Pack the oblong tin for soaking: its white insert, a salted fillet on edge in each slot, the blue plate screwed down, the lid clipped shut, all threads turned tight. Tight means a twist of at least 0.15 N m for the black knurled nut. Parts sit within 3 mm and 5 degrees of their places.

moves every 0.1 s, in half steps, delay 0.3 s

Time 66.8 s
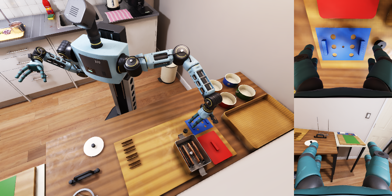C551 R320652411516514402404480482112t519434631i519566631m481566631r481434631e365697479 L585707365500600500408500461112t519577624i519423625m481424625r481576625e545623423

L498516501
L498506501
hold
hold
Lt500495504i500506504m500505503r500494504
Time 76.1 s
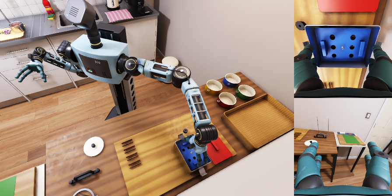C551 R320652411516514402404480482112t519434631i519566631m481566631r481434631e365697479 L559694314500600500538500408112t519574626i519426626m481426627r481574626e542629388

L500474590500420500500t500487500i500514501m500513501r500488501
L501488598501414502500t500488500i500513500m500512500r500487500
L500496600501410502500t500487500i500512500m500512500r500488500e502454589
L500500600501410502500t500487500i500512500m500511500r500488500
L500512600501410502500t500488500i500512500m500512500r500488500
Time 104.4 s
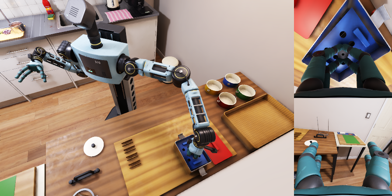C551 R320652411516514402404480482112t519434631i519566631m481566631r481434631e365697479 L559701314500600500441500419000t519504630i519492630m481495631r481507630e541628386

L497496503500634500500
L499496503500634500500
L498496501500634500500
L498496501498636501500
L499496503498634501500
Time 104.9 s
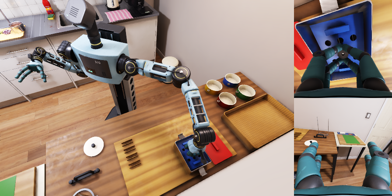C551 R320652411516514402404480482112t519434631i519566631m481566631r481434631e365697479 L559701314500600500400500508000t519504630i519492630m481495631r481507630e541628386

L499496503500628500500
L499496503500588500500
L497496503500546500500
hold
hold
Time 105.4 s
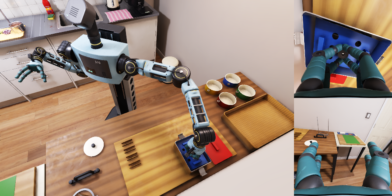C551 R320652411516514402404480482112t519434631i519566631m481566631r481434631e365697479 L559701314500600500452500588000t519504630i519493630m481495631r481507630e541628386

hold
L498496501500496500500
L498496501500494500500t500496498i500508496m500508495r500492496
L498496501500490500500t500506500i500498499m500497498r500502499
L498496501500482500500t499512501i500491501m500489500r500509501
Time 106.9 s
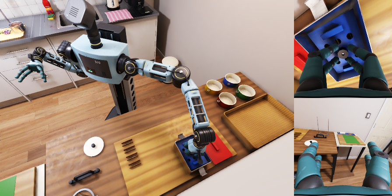C551 R320652411516514402404480482112t519434631i519566631m481566631r481434631e365697479 L559700314500600500401500488019t518517631i519483631m481482631r481517631e541628386

L498498501500366500500
L499498503500366500500
L499498503500364500500
L499498503500364500500
L498498501500364500500
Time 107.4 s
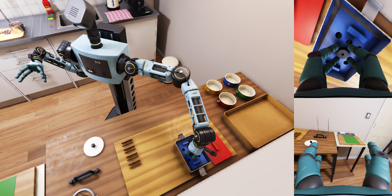C551 R320652411516514402404480482112t519434631i519566631m481566631r481434631e365697479 L559700314500600500459500409019t518517631i519483631m481483631r481518631e541627386

L498498501502366499500
L498498501502366499500
L497498503500366500500
L497498503499364498500e502500506
L499498503500364500500
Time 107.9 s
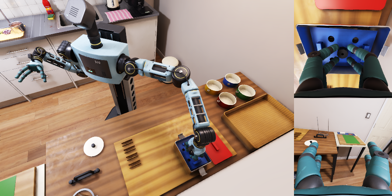C551 R320652411516514402404480482112t519434631i519566631m481566631r481434631e365697479 L559700314500600500557501418019t518517631i519483631m481483631r481518631e541627385

L498496501500366500500
L499498503500366500500
L499498503502366499500
L499498503500364500500
L498498501500364500500
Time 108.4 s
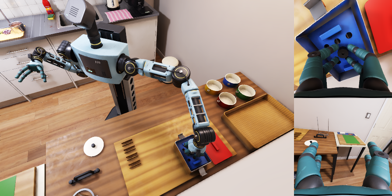C551 R320652411516514402404480482112t519434631i519566631m481566631r481434631e365697479 L559700314500600500600500507019t518517631i519483631m481483631r481518631e541627386

L498498501500364500500
L499498503500366500500
L499498503500374500500
L499496503500410500500
L498498501
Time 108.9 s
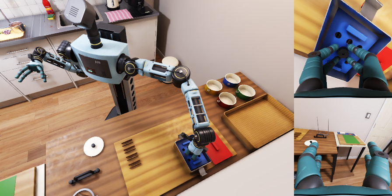C551 R320652411516514402404480482112t519434631i519566631m481566631r481434631e365697479 L559700314500600500545500589019t518517631i519483631m481483631r481518631e541627386

hold
hold
L499498503
Lt500495500i500505500m500505500r500496500
L499498503499504498500
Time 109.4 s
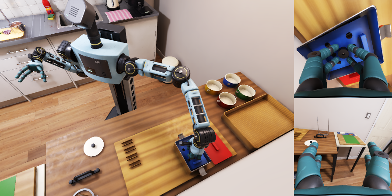C551 R320652411516514402404480482112t519434631i519566631m481566631r481434631e365697479 L559700314500600500508500600019t518517631i519483631m481483631r481518631e541627385

L499498503499506498500t500495500i500505500m500505500r500496500
L499498503500508500500t500495500i500505500m500505500r500496500
L498498501500510500500t500495500i500505500m500505500r500496500
L498500501500510500500t500495500i500505500m500505500r500496500
L498500501500518500500t500501500i500505500m500505500r500496500
L499500503500552500500i500505500m500505500r500496500
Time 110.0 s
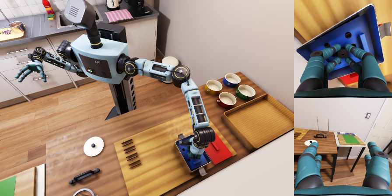C551 R320652411516514402404480482112t519434631i519566631m481566631r481434631e365697479 L559700314500600500512500599005t518511631i519489631m481489631r481512631e541627386

L499498503500592500500r500495500
L499498503500620500500r500495500
L499498503500632500500t500496498i500505497m500504498r500497498
L499500503500634500500t500492497i500511495m500509496r500492496
L499500503500634500500t500489496i500516492m500514493r500487493
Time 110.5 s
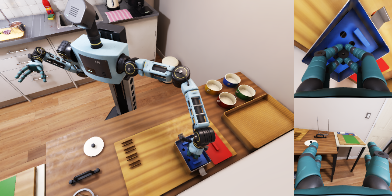C551 R320652411516514402404480482112t519434631i519566631m481566631r481434631e365697479 L559700314500600500556500583003t519512631i519492632m481493632r481509632e541627386

L499498503500634500500i500516492m500514493r500486493
L499498503500634500500m500514493
L500498500500636500500
L500498500500636500500t499492497
L498496501500634500500
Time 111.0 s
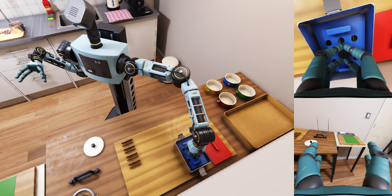C551 R320652411516514402404481482112t519434631i519566631m481566631r481434631e365697479 L559701314500600500600500496000t519507630i519495631m481495631r481508631e541627386

L499496503500634500500
L499496503500634500500m500514493r500486494
L498496501500636500500
L498496501498634501500
L498498501498634501500r500486493
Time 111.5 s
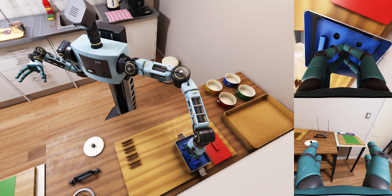C551 R320652411516514402404480482112t519434631i519566631m481566631r481434631e365697479 L559701314500600501548500412000t519507630i519495631m481496631r481508631e541627386

L499498503500634500500i500515493
L499496503500636500500
L498496501500636500500
L496496502500634500500i500515492
L496496502500634500500r500486493
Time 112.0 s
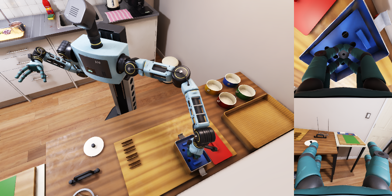C551 R320652411516514402404480482112t519434631i519566631m481566631r481434631e365697479 L559701314500600500450500413000t519507630i519495631m481496631r481507631e541627386

L499496503500634500500e503508501
L499498503500634500500
L497498503500634500500
L497496503500634500500
L497496503501636502500
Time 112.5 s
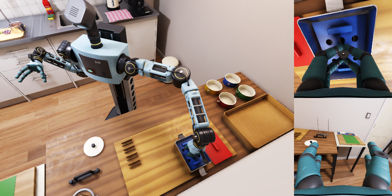C551 R320652411516514402404480482112t519434631i519566631m481566631r481434631e365697479 L559701314500600500400500498000t519507630i519495631m481496631r481507631e541628386

L499496503501636502500
L499496503501628502500
L499496503500588500500
L499496503500546500500
hold
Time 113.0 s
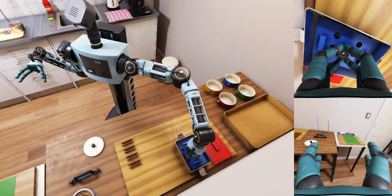C551 R320652411516514402404480482112t519434631i519566631m481566631r481434631e365697479 L559701314500600501446499584000t519507630i519495631m481496631r481507631e541628386

Lt500495498i500511495m500510495r500490496
hold
hold
hold
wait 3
L499496503498496501500t499496498i500509496m500508496r500491496
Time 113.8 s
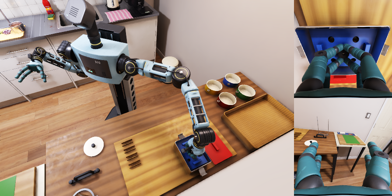C551 R320652411516514402404480482112t519434631i519566631m481566631r481434631e365697479 L559701314500600501464499593000t519507630i519495631m481496631r481508631e541628386

L501496502498492501500t499502499i500501498m500500498r500499498
L501496502500490500500t499508501i500492500m500491500r500507500
L501496502500484500500t499509501i500488500m500488500r500509500
L499496503500448500500t499509501i500487500m500488501r500510501
L499498503499408498500t500507500i500492500
L499498503499378498500t500502500i500497500m500497500r500503500
L498498501500368500500
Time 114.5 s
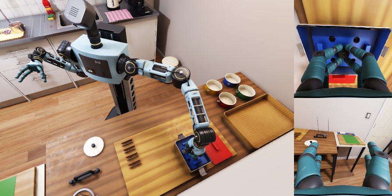C551 R320652411516514402404480482112t519434631i519566631m481566631r481434631e365697479 L559700314500600500456499590011t519514631i519488631m481488631r481513631e541628386

L498498501500364500500r500499500
L498498501500364500500t500499500
L499498503500364500500
L499498503500366500500
L499498503500366500500
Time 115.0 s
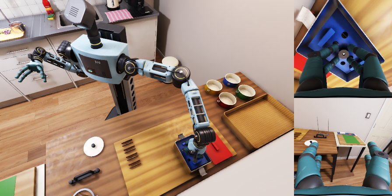C551 R320652411516514402404480482112t519434631i519566631m481566631r481434631e365697479 L559701314500600500402500519019t518518631i519482631m481483631r481517631e541628386

L499498503501366497500
L498496501499364498500
L498496501500364500500
L499498503500364500500
L499500503500366500500
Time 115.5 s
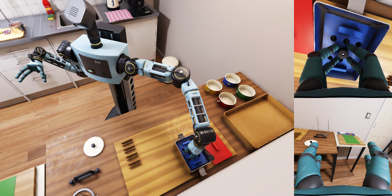C551 R320652411516514402404480482112t519434631i519566631m481566631r481434631e365697479 L559701314500600500433500426019t518517631i519483631m481483631r481517631e541627386

L499498503500366500500
L498496501500364500500
L498498501500364500500e503510501
L498498501500364500500
L498498501500366500500
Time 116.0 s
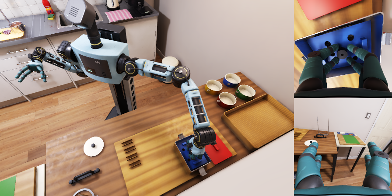C551 R320652411516514402404480482112t519434631i519566631m481566631r481434631e365697479 L559700314500600500529500404019t518517631i519483631m481483631r481517631e541627386

L499498503502366499500
L497498503502364499500
L497498503500364500500
L499498503500364500500
L499498503500366500500
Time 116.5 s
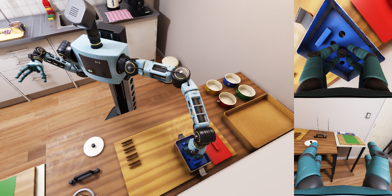C551 R320652411516514402404480482112t519434631i519566631m481566631r481434631e365697479 L559701314500600500597500476019t518517631i519483631m481483631r481517631e541628386

L499498503500366500500
L498498501500366500500
L498498501500364500500
L498498501500372500500
L499498503500410500500
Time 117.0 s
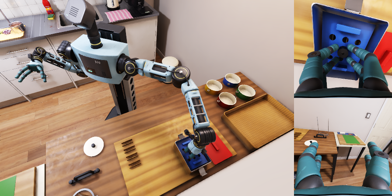C551 R320652411516514402404480482112t519434631i519566631m481566631r481434631e365697479 L559701314500600500570500571019t518517631i519483631m481483631r481517631e541628386

L499498503500454500500
hold
hold
hold
hold
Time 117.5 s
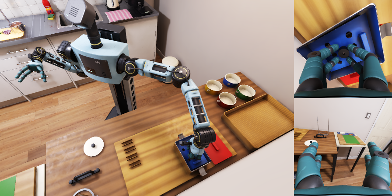C551 R320652411516514402404480482112t519434631i519566631m481566631r481434631e365697479 L559701314500600500507500600019t518517631i519483631m481483631r481517631e541627386

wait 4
L498498501499502498500t500495500i500505500m500505500r500494500
L498498501499506498500
L499498503500508500500t500495500i500505500
L499498503500510500500t500499500i500505500m500505500r500494500
L501500502500510500500i500505500m500505500r500494500
L500500500500510500500t500501500i500505500r500494500
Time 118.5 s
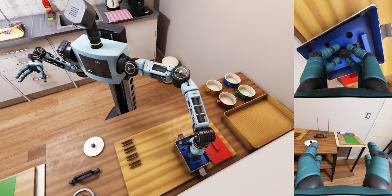C551 R320652411516514402404480482112t519434631i519566631m481566631r481434631e365697479 L559701314500600500510500600011t518514631i519487631m481487631r481512631e541627386

L500500500500530500500i500505500m500505500r500495500
L498500501500568500500i500505500m500505500
L499500503500602500500t500494498i500509497m500507497r500490496
L499500503500618500500t500481491i500526484m500524485r500473483
L499500503500624500500t500471483i500539468m500537469r500460466
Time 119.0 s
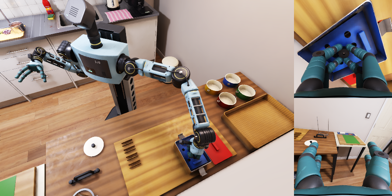C551 R320652411516514402404481482112t519434631i519566631m481566631r481434631e365697479 L559701313500600500529500596007t519514631i519491632m481493631r481507632e541628385

L499500503500624500500t500470480i500541462m500539464r500458460
L499500503500626500500t499475483i500535467
L499502503500626500500m500537466
L499504503500626500500t499502503i500497503m500498503r500501500
L500506500500624500500m500498503
